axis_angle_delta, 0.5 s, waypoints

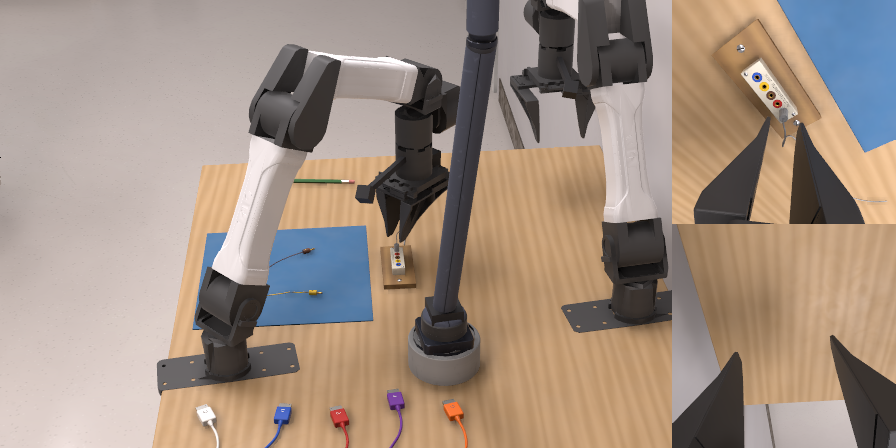R 400 -298 124, -5 1 -100, 1 100 1, 75. L 266 12 55, 0 0 -100, 80 60 0, 24. Camera -1207 298 993, 85 -11 -52, -16 -99 -5

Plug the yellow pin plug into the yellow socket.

left position: -1.1 3.8 1.7; rotation: -0.59 -0.09 -0.80 14.8
